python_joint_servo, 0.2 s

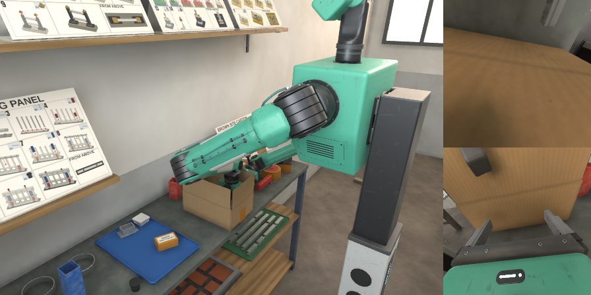R joints 30 34 -64 67 142 -57 63, 521 -97 865, -3 98 -22, 100 3 0, 110. L joints 56 15 -100 86 56 -71 -8, 472 1 827, 0 1 -100, -100 -4 0, 62. Torso joints 835. Base. Camera -259 976 1619, 58 -72 -39, -78 -63 1
right.servo_j([0.520, 0.590, -1.120, 1.172, 2.483, -0.992, 1.106])
right.gripper.move(0.110)
left.servo_j([0.970, 0.265, -1.753, 1.500, 0.973, -1.242, -0.134])
left.gripper.move(0.062)
torso.move(0.835)
base.move(0.000, 0.000, 0.000)

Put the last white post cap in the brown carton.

left.servo_j([0.995, 0.281, -1.738, 1.551, 0.989, -1.278, -0.119])
